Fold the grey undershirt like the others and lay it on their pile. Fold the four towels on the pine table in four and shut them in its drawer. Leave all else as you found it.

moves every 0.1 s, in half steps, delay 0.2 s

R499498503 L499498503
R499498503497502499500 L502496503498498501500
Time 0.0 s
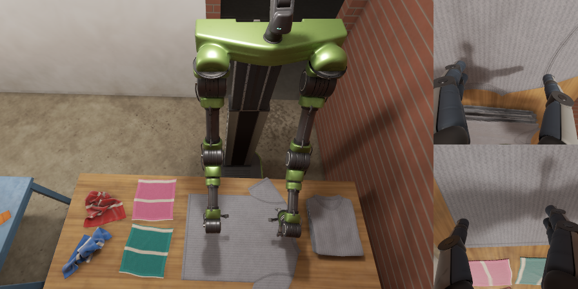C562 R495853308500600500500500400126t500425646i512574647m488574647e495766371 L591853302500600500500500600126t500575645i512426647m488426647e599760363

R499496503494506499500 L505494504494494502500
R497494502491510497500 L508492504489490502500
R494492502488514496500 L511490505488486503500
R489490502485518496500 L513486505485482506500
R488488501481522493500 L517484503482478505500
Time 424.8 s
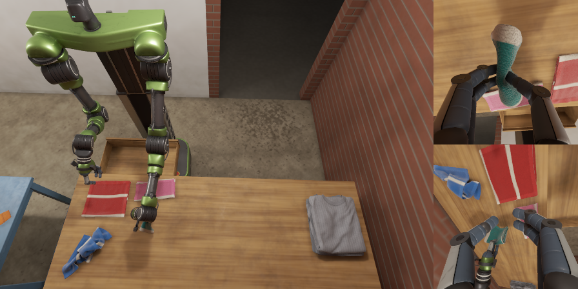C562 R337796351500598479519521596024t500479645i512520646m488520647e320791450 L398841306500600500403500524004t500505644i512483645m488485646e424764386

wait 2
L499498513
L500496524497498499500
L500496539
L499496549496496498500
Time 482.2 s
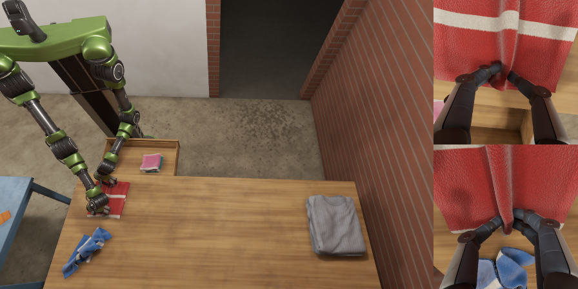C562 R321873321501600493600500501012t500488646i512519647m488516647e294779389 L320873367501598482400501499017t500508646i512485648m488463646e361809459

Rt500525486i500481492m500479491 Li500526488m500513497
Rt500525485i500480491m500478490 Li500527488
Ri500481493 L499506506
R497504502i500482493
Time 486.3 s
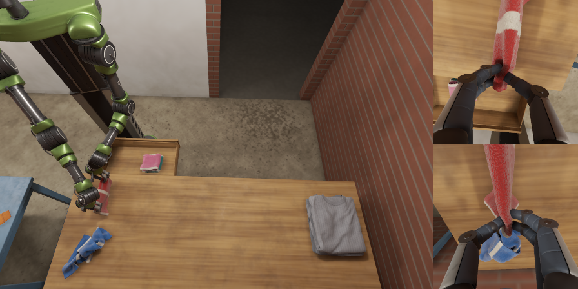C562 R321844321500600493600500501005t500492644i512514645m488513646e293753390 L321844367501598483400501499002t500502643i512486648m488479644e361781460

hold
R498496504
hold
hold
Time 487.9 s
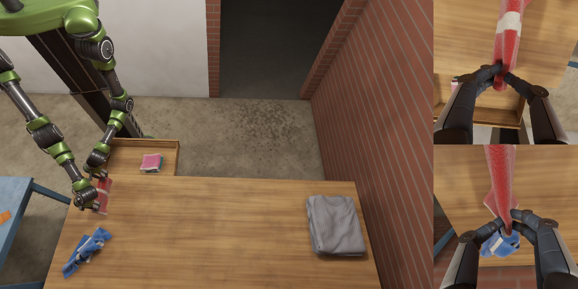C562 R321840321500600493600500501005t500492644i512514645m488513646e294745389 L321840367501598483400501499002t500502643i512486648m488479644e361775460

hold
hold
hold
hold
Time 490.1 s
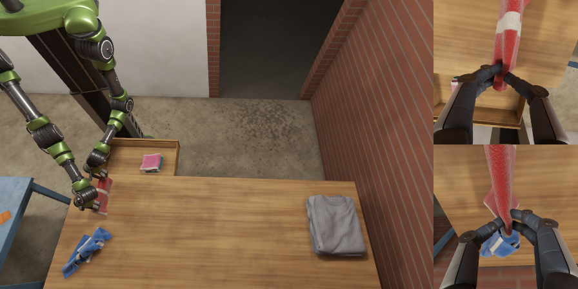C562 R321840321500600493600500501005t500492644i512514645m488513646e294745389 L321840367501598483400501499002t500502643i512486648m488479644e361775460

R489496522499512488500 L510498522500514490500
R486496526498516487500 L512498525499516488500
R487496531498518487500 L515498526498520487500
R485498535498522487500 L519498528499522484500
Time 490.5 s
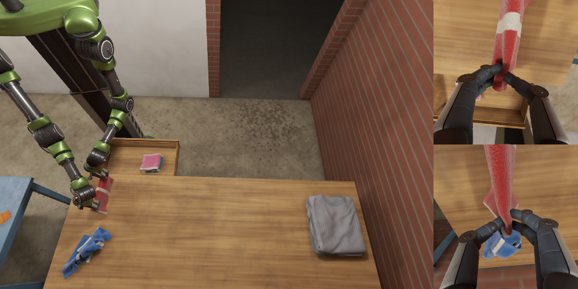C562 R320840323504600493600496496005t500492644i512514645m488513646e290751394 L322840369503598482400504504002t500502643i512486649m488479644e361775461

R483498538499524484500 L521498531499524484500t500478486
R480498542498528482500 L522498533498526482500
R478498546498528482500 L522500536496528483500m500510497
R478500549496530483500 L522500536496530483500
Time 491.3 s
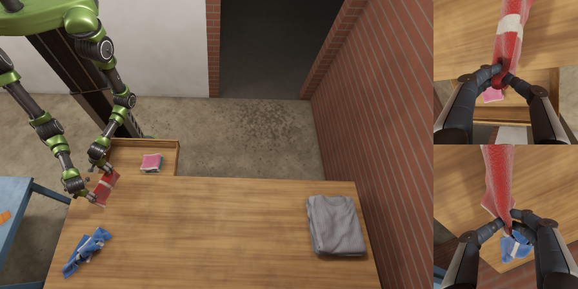C562 R315839336519597486592477468004t500493643i512514645m488513646e276766411 L329840379515596476408522532001t500501643i512486649m488479644e363775469

R478500556494532487500 L521500531493532486500m500510497
R479500558492532488500 L522500533494532487500
R480502560493532490500 L521500531495532489500
R481502561493532490500 L521500531494532492500
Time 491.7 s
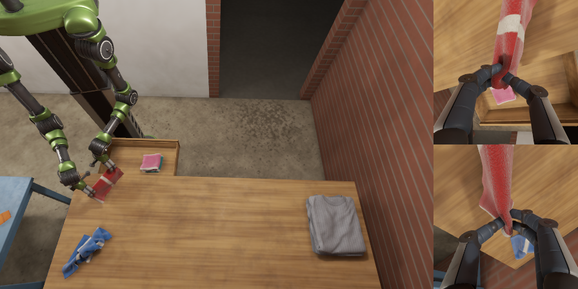C562 R311839345524595478582468453004t500493643i512514645m488513646e268772423 L333840384518593469417532547001t500501643i512486649m488480644e365775474

R482502563494532492500 L523500530494534492500
R483502564494534492500 L523502530493534493500
R484500566496534493500 L523500530493534493500
R486502568494534494500 L523502530494534494500
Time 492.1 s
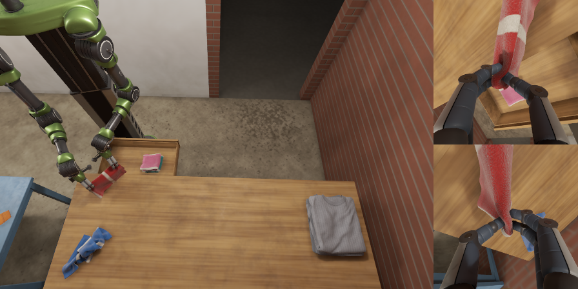C562 R308840355524592469570462440004t500493643i512514645m488513646e261775435 L337840389517591463430538560000t500500643i512486649m488480644e367774480

R487502569495534496500 L523500530496534493500
R488502571495534496500 L522502529497534495500i500532485
R489502573498534497500 L519502528498534497500
R491502576498534497500 L517502529497534499500
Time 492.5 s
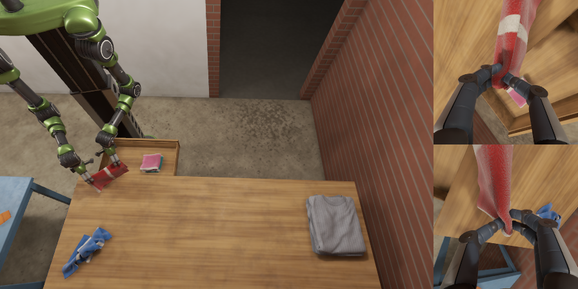C562 R305840366520590462556457429003t500493643i512514645m488513646e255775445 L341840393511589456444542572000t500500643i512486649m488480644e369773487

R492502578499534498500 L517502532497534499500t500478486
R493504579497534499500 L517502532496534498500
R493504579499534498500 L514502532498534497500
R493506579499534498500 L513502530499534498500
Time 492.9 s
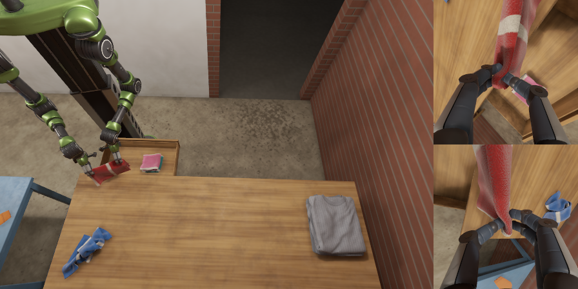C562 R304840378513589457540455420003t500493643i512514645m488513646e248775454 L344841398503588453460544580000t500500643i512486650m488481644e369772493

R492506578499534498500 L509504528499534498500
R493510572500532500500 L507508524500532500500
R494514567500530500500 L505512521500530500500
R496520558502526499500 L505518518502526499500
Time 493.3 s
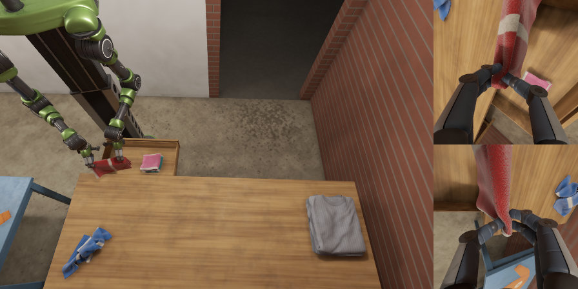C562 R303841391505589454523454414003t500493643i512513645m488513646e240773459 L346841403494588452477545586000t500500643i512486650m488481644e368770498

R498524550502524499500 L505524514501524497500
R498528543502520499500 L503526512499520498500
R499528537500516500500 L502526511500516500500
R499526530500514500500 L501522509500514500500
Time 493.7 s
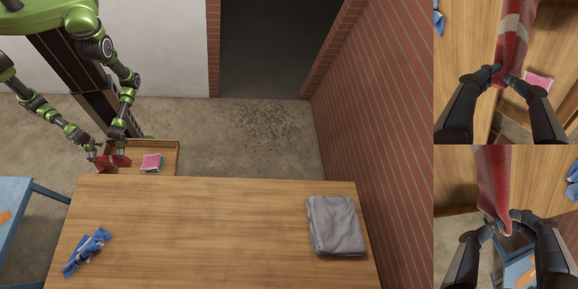C562 R302844402497589454508454412003t500493643i512513645m488513646e234772459 L346844406487588454492545589000t500500643i512486650m488481644e368770499

R500522524500510500500 L502520506500512500500
R498516516502508499500
L500506500
hold
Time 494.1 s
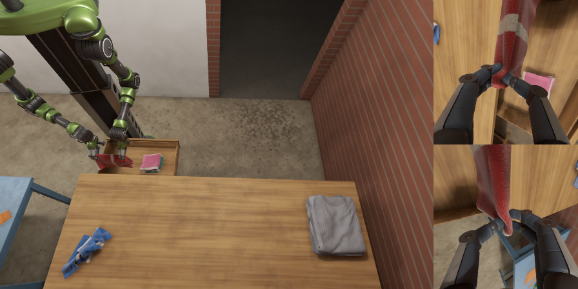C562 R302848407493588454500454411003t500493643i512513645m488513646e232772458 L346848408482588455500545589000t500500643i512486650m488481644e367770500

hold
hold
hold
hold
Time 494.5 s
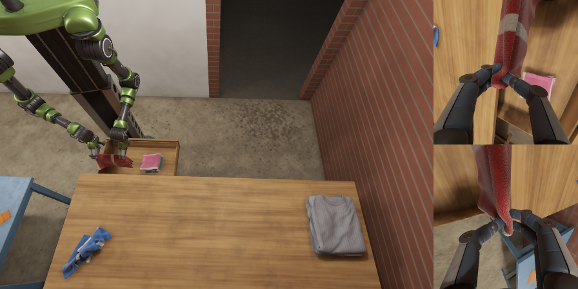C562 R302849408493589455498454411003t500493643i512513645m488513646e232772458 L346849408482588456501545589000t500500643i512486650m488481644e367770499

hold
R498506501 L500504500
R498512501498498501500 L500512500
R498520501 L500520500497500499500
R497526499496500501500 L500524500494500499500
R497534499496500501500 L498530501
R497538499494500502500 L497536499494500499500
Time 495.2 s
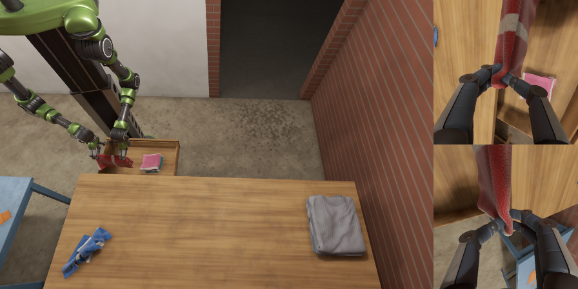C562 R302851408493588454499454411003t500493643i512513645m488513646e232772458 L346851408482587455501546589000t500500643i512486650m488481644e367770499

R498542501494500502500 L497540499494500499500
R500544500493500500500 L499542498493500500500
R499546498493498500500 L499544498493500500500
R499546498493498500500 L499544498493500500500
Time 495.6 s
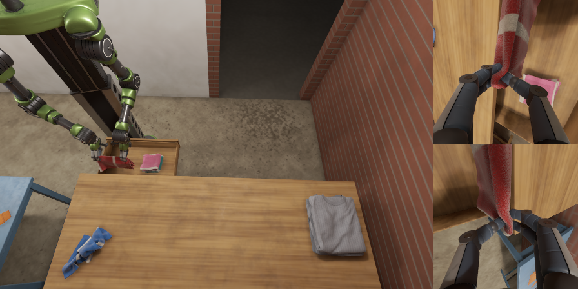C562 R301857408492587451499451413003t500493643i512513645m488513646e233772457 L346858408482586452501549587000t500500643i512486650m488481644e367770498

R499544496493500500500 L498544497492500498500
R499544491492500498500 L499542491490500500500m500510496
R498544487492500498500 L498542487490500500500
R499544484492498498500 L500540483491500501500
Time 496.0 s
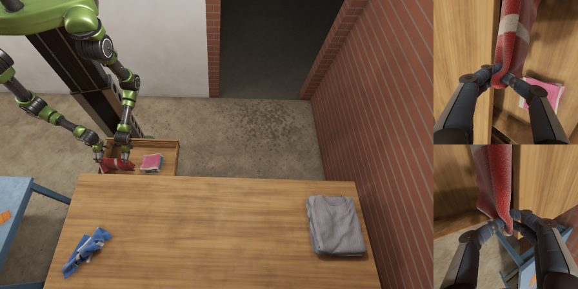C562 R301865407492585447499447415003t500493643i512513645m488513646e234773455 L346865407482584449502552585000t500500643i512486650m488481644e367771497

R499542481491500501500 L500542483493500500500
R501542480491500501500 L499542481493500500500
R501542480493500500500 L501542480492500498500
R501542480493500500500 L501542480492500498500
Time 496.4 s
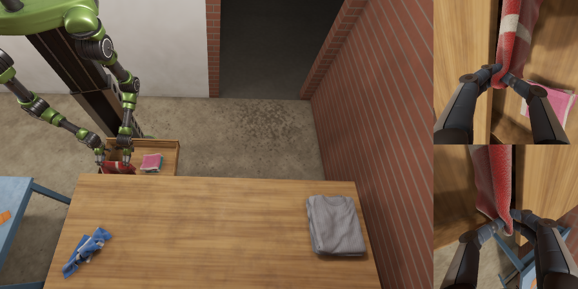C562 R301872404492582443499443418003t500493643i512514645m488513646e237773454 L346872404482581444501557582000t500500643i512486650m488481644e367772493

R499542481493500500500 L501540480493500500500
R500540486493500500500 L500538486493500500500
R499538498 L501536497
R499534513496500498500 L500534514494500499500
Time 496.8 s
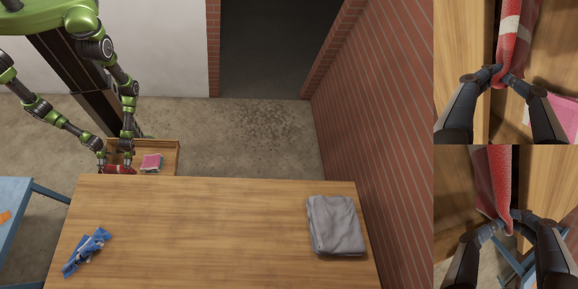C562 R301880401492579439499439421003t500493643i512514645m488513646e242774452 L346880400482578441501560580000t500499642i512487650m488481644e366773488

R497532528497500499500 L500532529
R499528537 L501528538
R501524540 L501524540
R500520539 L501520538
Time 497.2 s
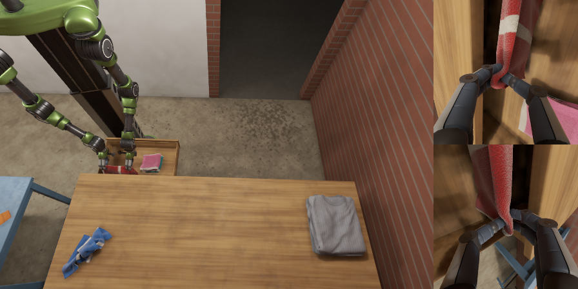C562 R301886403492578437499437422003t500493643i512514645m488513646e245775450 L346886402482577439501563578000t500499642i512487650m488481644e366774485

R499518534 L501518533
R499514530503500501500 L501514530502500499500
R500510524 L500510524
R499506520504500499500 L499506520503500501500
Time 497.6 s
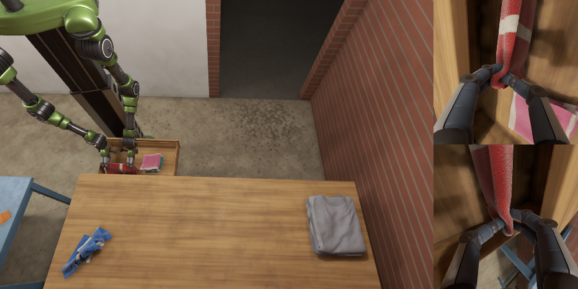C562 R302889409492577437500437422003t500493643i512514645m488513646e247775448 L346889408482577438501563578000t500499642i512487650m488481644e367773487

L501504512
R497502507
hold
hold
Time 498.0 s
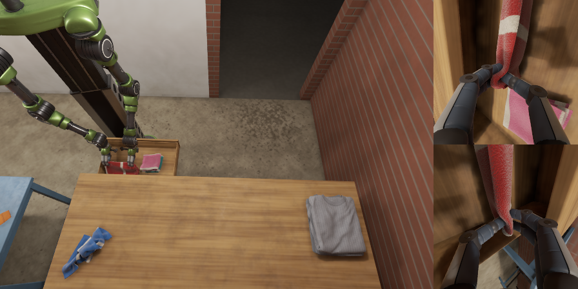C562 R302891412492579439500438421003t500493643i512514645m488513646e247775448 L346891411482578440501562579000t500499642i512487650m488481644e367773488

L500498500
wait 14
R499502506 L498502508
R499504513 L497504514502500499500
R497508521502500499500 L497508524
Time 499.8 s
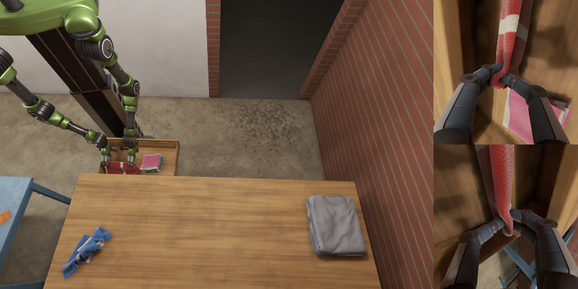C562 R301891412492579439500439421003t500493643i512514645m488513646e247775448 L346890411482578440501562579000t500499642i512487650m488481644e367773489

R496510527504500499500 L496512527504500499500
R496514529 L497516531504500499500
R497518531504500499500 L497518531504500499500
R499522530506500501500 L499520530506500498500
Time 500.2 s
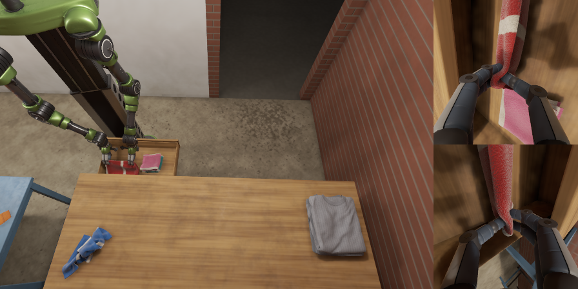C562 R301892416492580440499440420003t500493643i512514645m488513646e247775447 L345892415482579441501560580000t500499642i512487650m488481644e368773489

R500524529507500500500 L500522529507500500500
R501524526509500499500 L498524526507500500500
R498526526509500499500 L498526526507500500500
R499528523509502499500 L499528523507500500500
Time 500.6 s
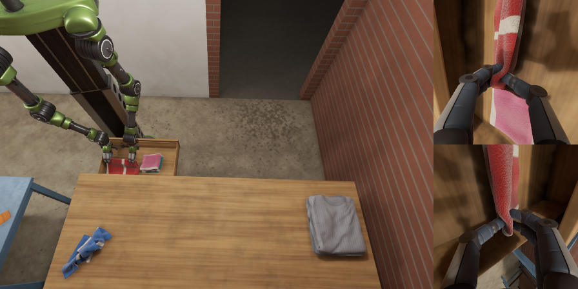C562 R301896421492581442500442419003t500493643i512514645m488513646e249775446 L345896420483581444501557582000t500499642i512487649m488481644e369773489

R500528522507502500500 L500530522507500500500
R501530519507500500500 L501530519509500499500
R500528517509500499500 L501528519509502499500
R500524514509500499500 L500524514507502500500
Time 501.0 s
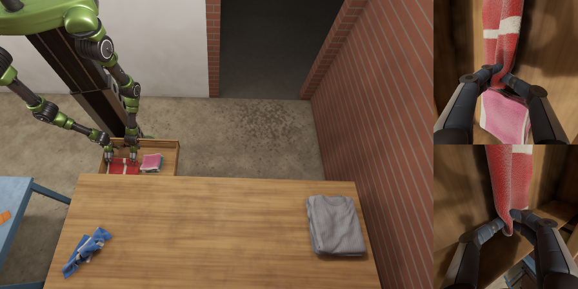C562 R301901425492584446499446416003t500493643i512514645m488513646e253775446 L345901424483583447501554584000t500499643i512487649m488481644e368773486

R500518510 L501520512507500500500
R500512507 L500512507
hold
hold
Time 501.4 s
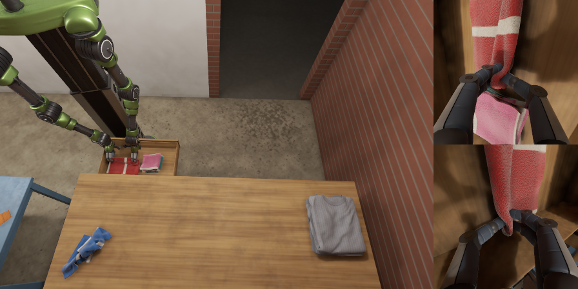C562 R301905427493586449499449414003t500493643i512514645m488513646e259775445 L345905426482585450501551586000t500499643i512487649m488481644e367774481

hold
Rt500521487m500480491 Lt500479487m500510497
Rt500512493i500491496m500488495 Lt500490494i500520490m500505499
Rt500492500i500505500m500504499 Lt500513501i500500496m500497501
Rt500479502i500514502m500515501 Lt500527503i500486497m500491502
Rt500477502i500516502m500517501 Lt500528503i500483497m500490502
Rt500479501i500514501m500515501 Lt500526501i500482499
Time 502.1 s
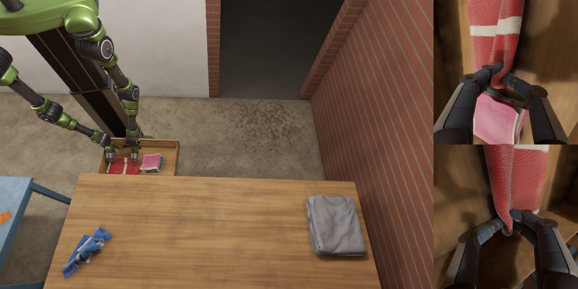C562 R301905427493586449499449414006t500491643i512515645m488514646e260775445 L345905427483585451501550587001t500501643i512487649m488480645e367774480

Rt500492500i500506500m500506500 Lt500511500i500492500m500497501
Rt500499500i500501500 Lt500503500
Rm500499500
hold
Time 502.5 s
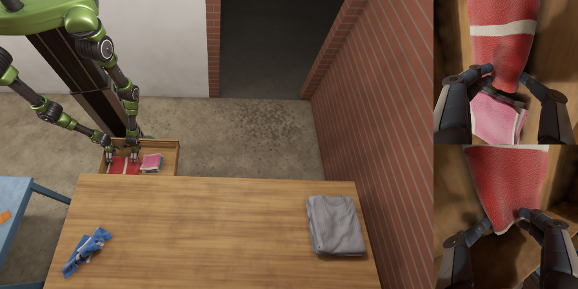C562 R301905427493586450499449414046t500468645i512530647m488530647e260775445 L345905427483586451501550587044t500532645i512470646m488471647e367774481

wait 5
R500494507 L500494507
R500486514503500501500 L500488514
R499478523 L500478522
R499470527504500499500 L501470526503502501500
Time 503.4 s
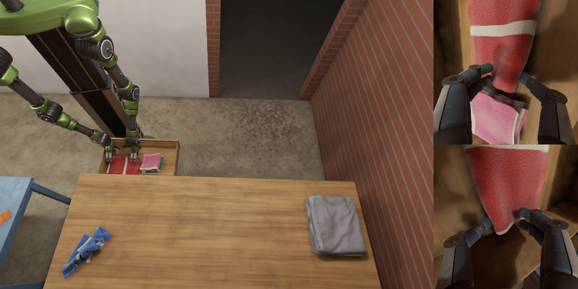C562 R301905428493586450499449414043t500470645i512529647m488529647e260775445 L345905427483586451501550587043t500530645i512470646m488471647e367774481

R499462527504500499500 L501460526506502501500
R500452524507500500500 L501452526507500500500
R499444520510500500500 L500444522509500499500
R498440516512500499500 L501440519510500500500
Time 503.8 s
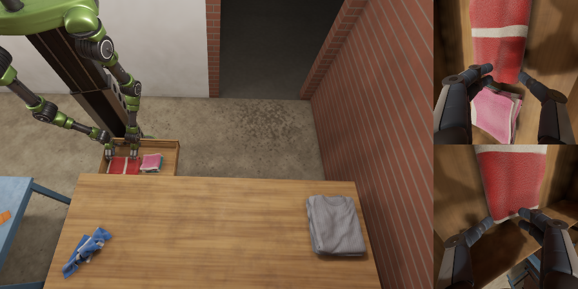C562 R301900432493587452499452412043t500470645i512529647m488529647e252775446 L346900431482587453502548588043t500530645i512470646m488471647e369773488

R500438510512500499500 L501438509510500500500
R499438503510500500500 L502438503510500500500
R499438496510500500500 L502438496510500500500
R498438489510500500500 L503438491510500500500
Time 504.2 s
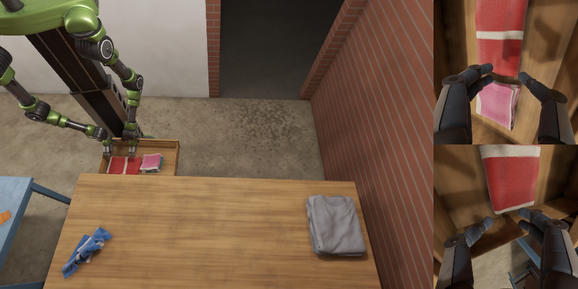C562 R301890435493590458499458409043t500470645i512529647m488529647e242775446 L346890434482589458501543590043t500530645i512470646m488471647e372770498

R498438487510500500500 L505438487510500500500
R497438485508500502500 L505440482509500499500
R496440483507500500500 L505440482509500499500
R497440481507500500500 L505442482509500499500
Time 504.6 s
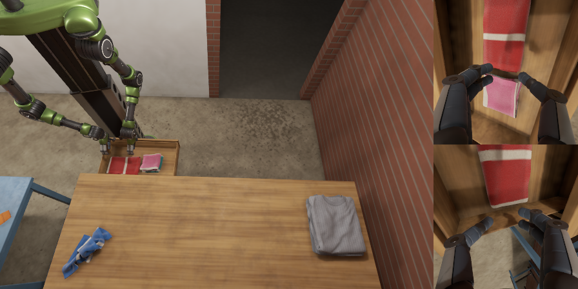C562 R301879433493593464499463407043t500470645i512529647m488529647e235773449 L346879433482591464501537593043t500530645i512470646m488471647e371768503

R495442479510500500500 L507442481510500500500
R493442476510500500500 L507442478510500500500
R492444474510502500500 L508444473510500500500
R488446472508502502500 L510444472509500499500
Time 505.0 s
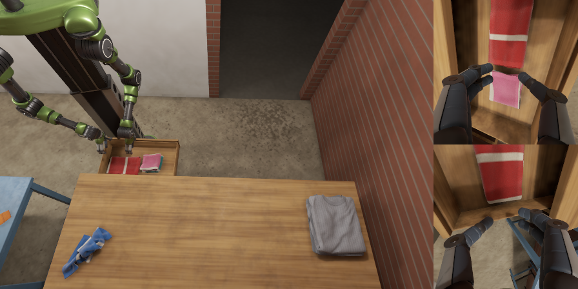C562 R300869430493595469499469405043t500470645i512529647m488529647e230772452 L347869430482593469502532595043t500530645i512470646m488471647e369768504

R491450472507500500500 L511450471507500500500
R492456474507500500500 L511456473507500500500
R493466478506500501500 L509466477506500501500
R493474483 L505474482504500499500
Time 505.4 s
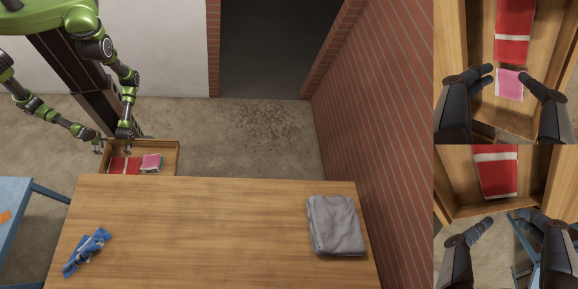C562 R299860425493596474499474403043t500470645i512529647m488529647e229771457 L349860425482595474502527596043t500530645i512470646m488471647e366769502

R495484489501500502500 L503484491
hold
hold
R501500502500500500500
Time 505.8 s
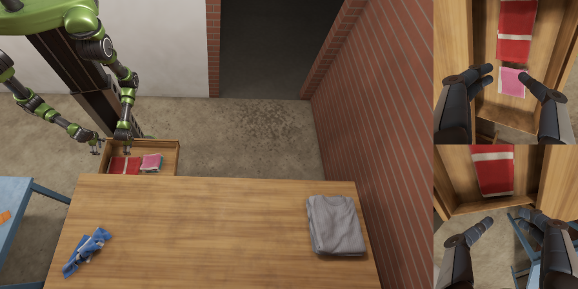C562 R298855423493597476499476403043t500470645i512529647m488529647e230771460 L350856422482595476502525597043t500530645i512470646m488471647e365770500

hold
R500498500t500496500i500504500m500504500 L501498497t500496500i500504500m500504500
R496492491499502498500t500487500i500513500m500513500 L502494492497500499500t500496499i500503500m500504499
R494482480495506496500t500479500i500521500m500521500 L505486482494500499500t500488497i500509499m500510498
R490472468491508494500t500474500i500526500m500526500 L505478472492498498500t500498500i500502500m500503500
R488464460488510493500t500474500i500525500m500528500 L507472464489498498500t500491498i500507498m500507498
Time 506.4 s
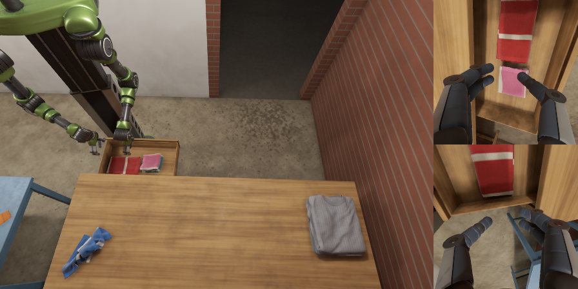C562 R298855422493597476498476403050t500466645i512533647m488533647e230771460 L350855422482595476502525597038t500528645i512473646m488473647e365770500

R486456451487512492500t500476500i500526499m500526499 L510464457488498496500t500504502i500498501m500497501
R488450443486516490500 L512460451484498494500
R486444432483518490500t500490499i500511499m500509499 L516454441481498493500i500497501
R486440425482520488500t500496500 L517452436479498495500
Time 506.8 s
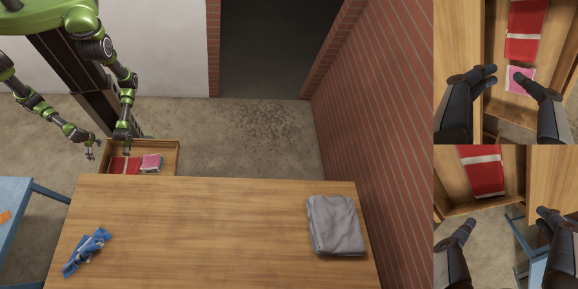C562 R296850416495596472492471405112t500435646i512563647m488565647e229770464 L352851416484594470501530595025t500521644i512478645m488479645e364770499

R488436419479520487500t500498500 L519448432478498493500t500501500
R490436415478520486500 L521448431478496493500
R493438411478522486500 L521448428476496492500
R494440410478522486500 L522448429476496492500
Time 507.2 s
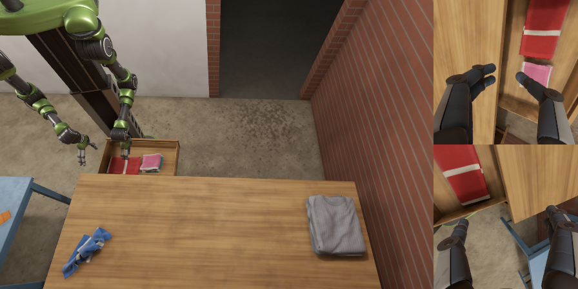C562 R294840404498593463479464409126t500425645i512574646m488574646e232769469 L354843405487591460501541591034t500526646i512475647m488475647e364771497

R496442409480522485500 L522450429477498491500
R499444409483524485500 L522450429480500492500
R502448407490526485500 L522454429486506490500
R507448403495528486500 L525454430492510488500
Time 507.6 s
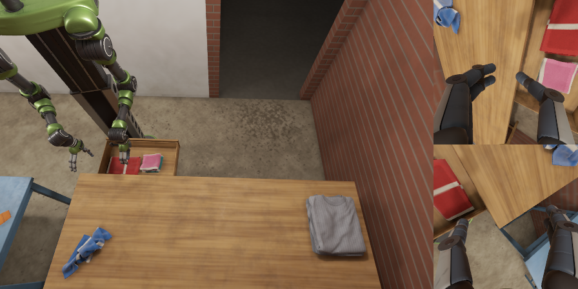C562 R293829388501588452465456418126t500425645i512574646m488574646e237770471 L358834393492585447502553585034t500526646i512475646m488475647e363772493

R510450401502530484500 L526456432495512486500
R515450401503530483500 L528456430495512486500
R516452399503530483500 L527458433497512485500
R521452399503530483500 L529458432497512485500
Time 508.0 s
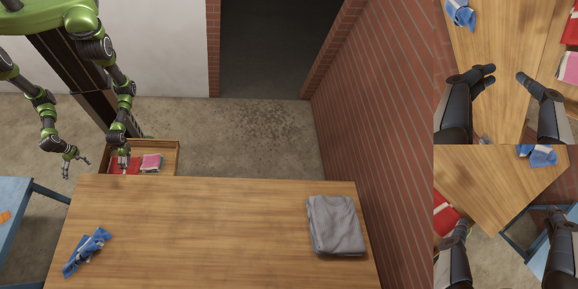C562 R293820371501586449448456426126t500425645i512574646m488574646e246773464 L362826381495582442509558581034t500526646i512475646m488475647e363774484

R524454399503530483500 L528458435497512485500
R524456399503530483500 L530458434495512486500
R526458400502530482500 L530458434495512486500
R525460398502530482500 L530460434497512485500
